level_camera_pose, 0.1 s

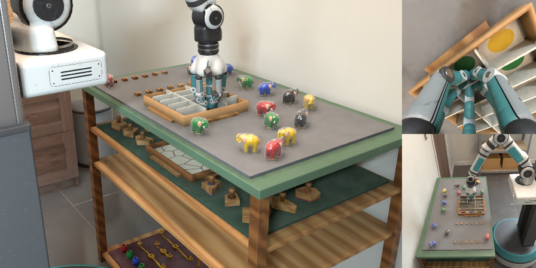R 23 478 1398, 2 100 -1, -56 2 83, 10, tips 0 -10 145, 11 -3 146, 7 12 147, -8 12 146, -10 -2 148. Base. Camera 522, 0 38 92, 100 0 0
R506619599502600499444502583010t500500500i500500500m500500500r500500500l500500500 B500500500

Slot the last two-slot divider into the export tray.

R506620599502600499444502583014t500491500i507500500m502501499r498501500l491502499
